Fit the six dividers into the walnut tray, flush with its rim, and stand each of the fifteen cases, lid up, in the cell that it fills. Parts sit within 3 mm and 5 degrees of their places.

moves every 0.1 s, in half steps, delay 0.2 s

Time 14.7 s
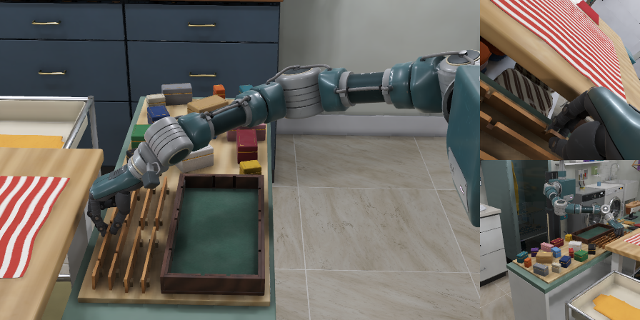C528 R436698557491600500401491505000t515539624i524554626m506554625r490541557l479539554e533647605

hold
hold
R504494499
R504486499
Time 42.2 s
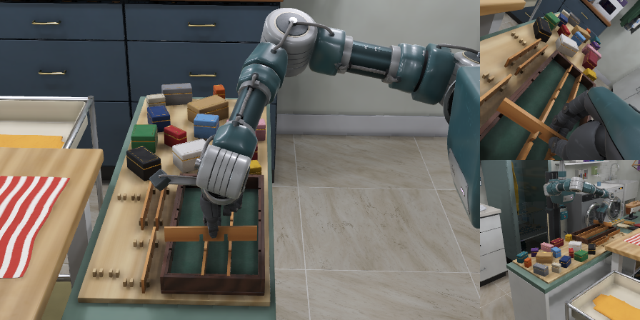C528 R489684534499600509499491600000t515539624i524554625m507554625r491540563l479538555e522610573

hold
R501508499499500499500
R501514499499498499500
R501514499
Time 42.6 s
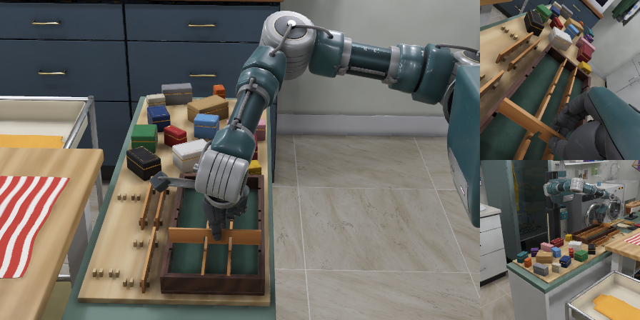C528 R490685534500600509503491600000t515539624i524554625m507554625r491540563l479538555e522611572

R503508497
R503504497
hold
hold
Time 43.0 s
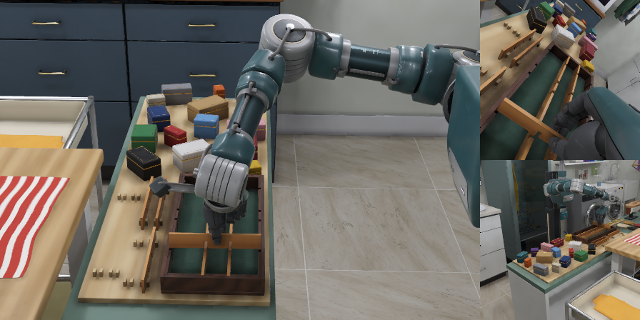C528 R490687534501600509503491600000t515539624i524554625m507554625r491540563l479538555e522612572

hold
R501500499
R501502499499500499500
R501506499
R501508499
R501508499
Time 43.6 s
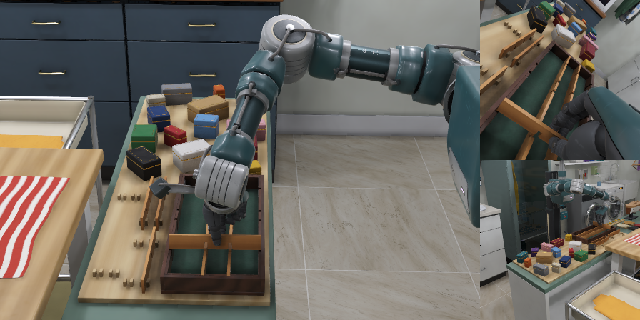C528 R490688534501600508502492600000t515539624i524554625m507554625r491540563l479538555e522613572

R501508499
R501508499
R501506499
R501504499
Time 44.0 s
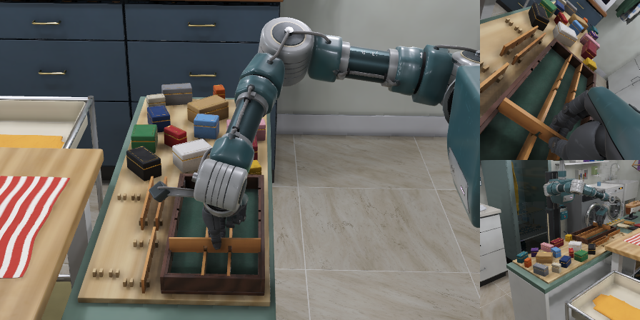C528 R490690534502600508502492600000t515539624i524554625m507554625r491540563l479538555e522614572

hold
R503500497
hold
hold
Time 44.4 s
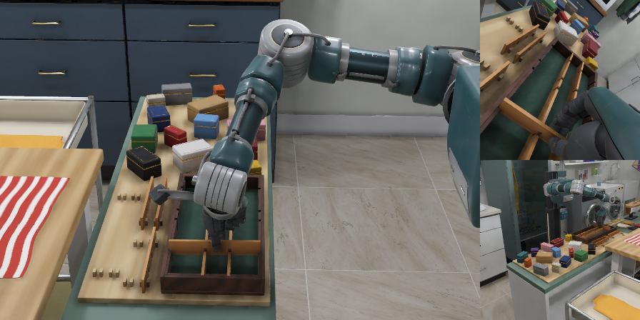C528 R490691534502600508503492600000t515539624i524554625m507554625r491540563l479538555e521615572

R501502499
R501506499
R503510497501500501500
R503510497501500504500
R503510497
R501508499500498503500
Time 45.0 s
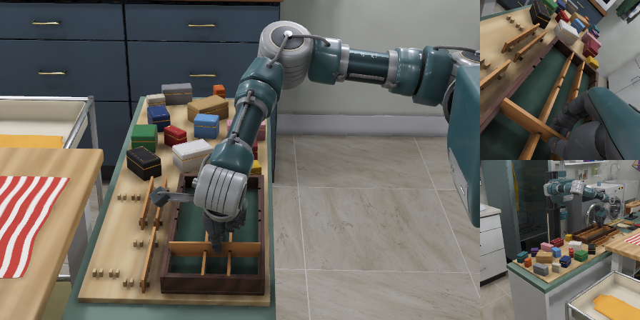C528 R490693534501600508503492600000t515539624i524554625m507554625r491540563l479538555e521616572

R501508499
R501510499500498503500
R503510497
R503508497
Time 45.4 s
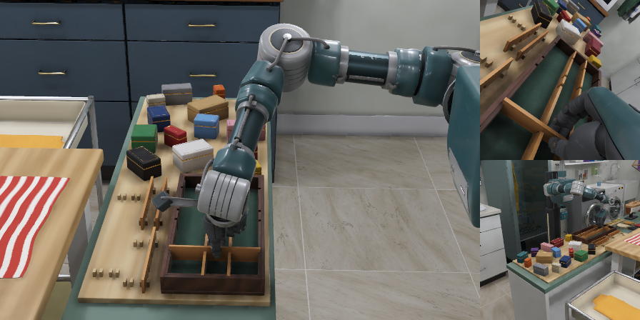C528 R490694534499600508502492600000t515539624i524554625m507554625r491540563l479538555e521617572

R503504497501500501500
R501502499
hold
hold
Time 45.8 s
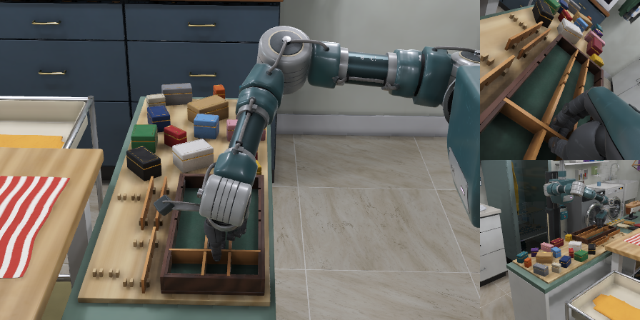C528 R490696534498600509502491600000t515539624i524554625m507554625r491540563l479538555e521618571

Rt501509497i499496498m499495498
R501500499t500501500i500499500m500499500
Rt500499500i500501500m500501500
Rt500499500i500501500m500502500
R504494499t500498500i500502500
R501484499500496500500t500498500i500503500m500502500
R492458500500484500500t500492500i500508500m500509500r500500501l500500501
R479440499500468500500t500493500i500508500r500500502l500500503e509452511
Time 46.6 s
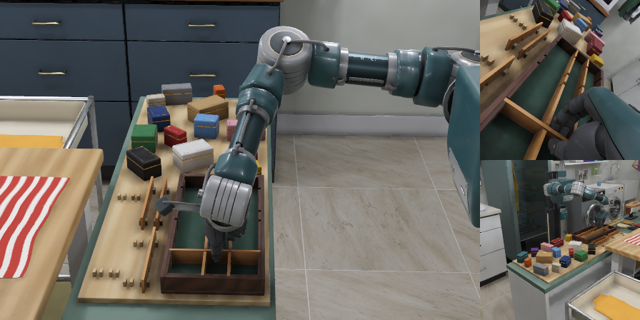C528 R490696534498600509501491600004t515537624i524556625m507556626r491540563l479538555e521617571

R462452499500446500500e510452515
R448478499500426500500r499500502e510464527
R441494500501416499500m499501500
R442498499501412499500l500501501e509504559
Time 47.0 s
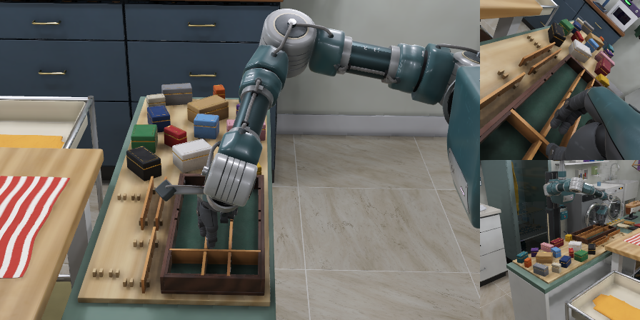C528 R485687534496600508478491597020t515529624i524564625m507564625r491540564l479538557e523609574

R442500499500412500500r500500501
R441500500500412500500
R441500500500412500500l500500501
R445504499499416501500e517506556
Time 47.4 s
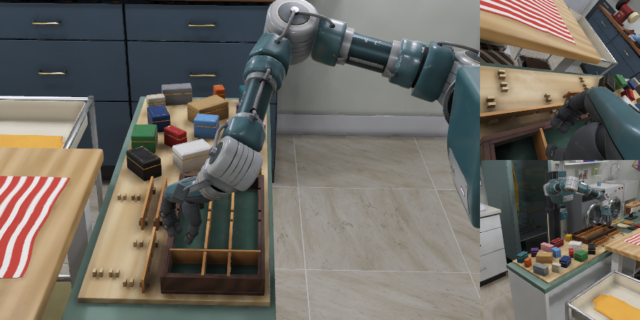C528 R472686534493600505425491566021t515529624i524565625m506565626r490540566l479538558e525608585

R456522499499434501500
R470536499500454503500l500501501
R486532497499476501500
hold
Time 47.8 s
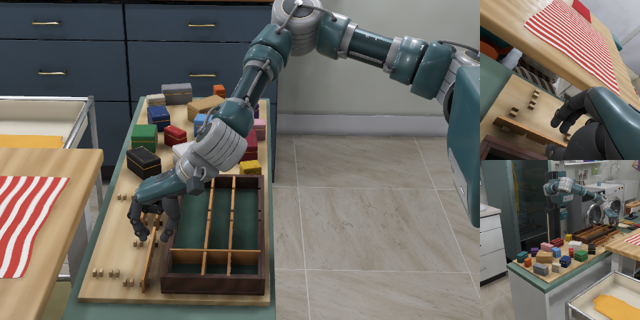C528 R459688534491600501401491510021t515529624i524565625m506565626r490540566l479538559e528610597

R501500499
hold
R501502499t500502500i500497500m500497500
R501514499t500504500i500495500m500495500
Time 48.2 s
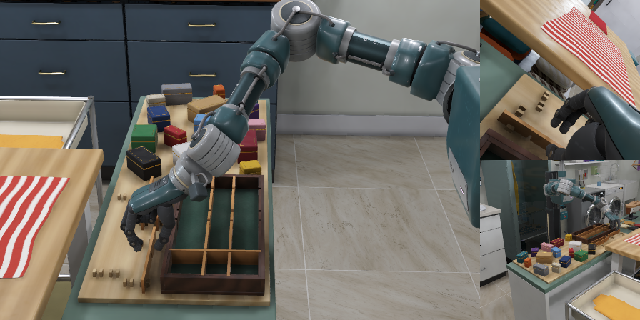C528 R458691534491600499401491504021t515529624i524565625m506565626r490540566l478539560e528612598

R501526499t500504500i500494500m500495500
R501528499t500504500i500494500m500494500
R500522497503500500500t500504500i500494500m500494500
R503512497t500504500i500494500m500494500
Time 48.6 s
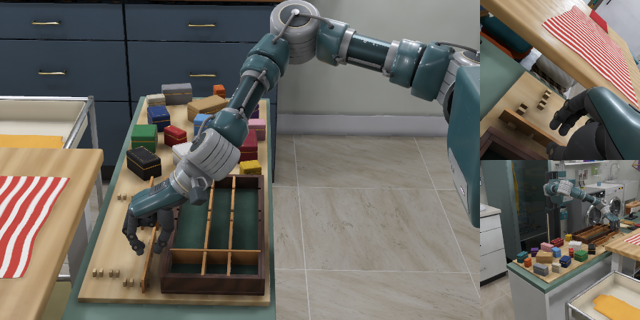C528 R458694534491600499401491504013t515532624i524561626m506561626r490540566l478539560e528614598

R503504497t500504500i500494499m500494499
Rt500504500m500495499
Rt500503499i499497499m500498499
Rt501511496i498494498m500495497r500501498l501500498
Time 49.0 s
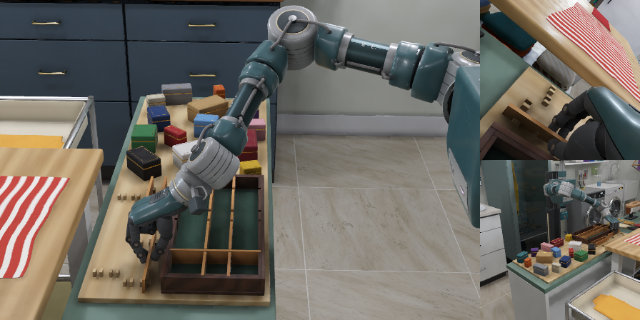C528 R458697534491600500401491504002t515536625i524554626m506554626r490540566l478539560e527616597

Rt502518492i497491496m499492495r500500497
Rt502519492i497490496m499491495r500500497l501500497
Rt502519493i498489496r500500497
Rt502518493l501499498
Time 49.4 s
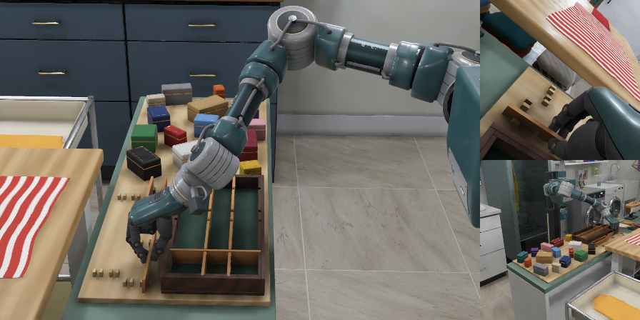C528 R458698534491600500401491504000t515538624i524553626m506553625r490540564l479539558e527616597

Rl501499498
Rl501499498
Ri497491497
hold
Ri497491496
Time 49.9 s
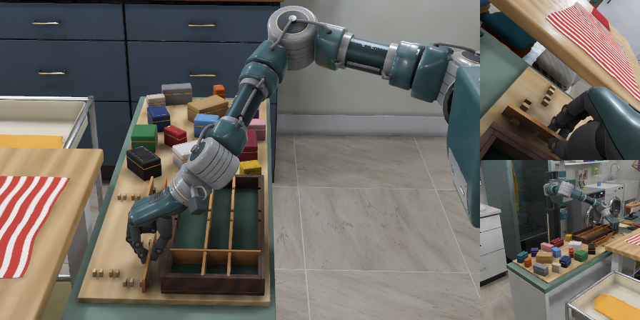C528 R458698534491600500401491504000t515538624i525553626m506553625r490540561l480538555e527616597

hold
hold
hold
hold
R501486499
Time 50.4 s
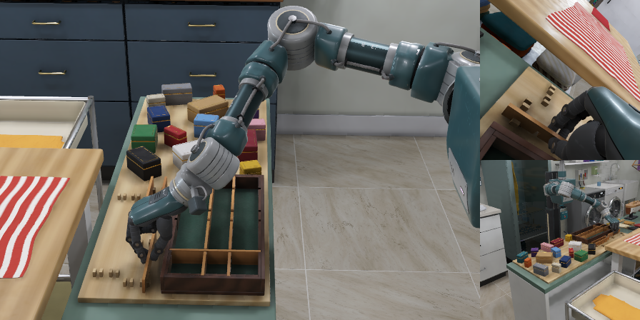C528 R458698534491600500401491504000t515538624i525553626m506553625r490540561l480538555e527616597

R503468500e504476501
R509436503500492500500e514458517
R516416510500480500500e527450538
R533432524500458500500e543462568
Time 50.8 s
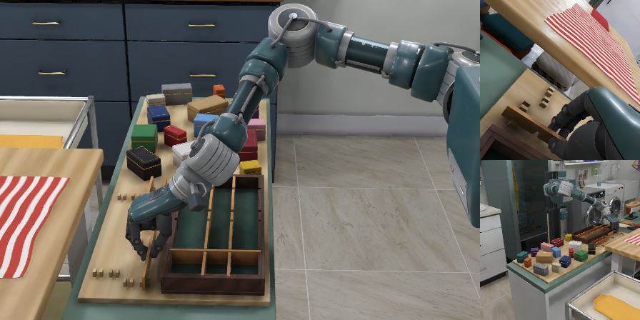C528 R458695534491600500401491504000t515538624i525553626m506553625r490540561l480538555e528613597

R548466536500438500500e553478583
R554490542499428499500e557486582
R553496541499428499500e553480563
R544498535500438500500e543482545
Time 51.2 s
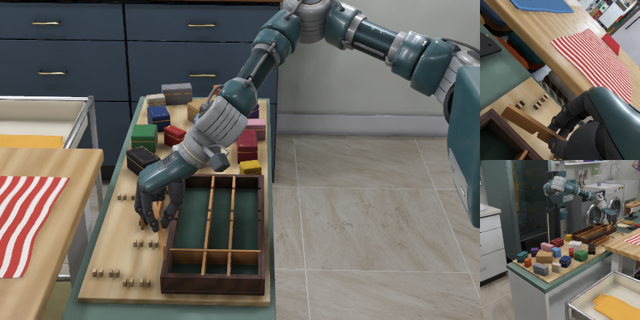C528 R464682539491600498403491476000t515538624i525553626m506553625r490540561l480538555e536605610

R537498528499448501500e534514545
R534502522500452500500e533560558
R538502527500448500500e534588559
R541502532500442500500e536594552
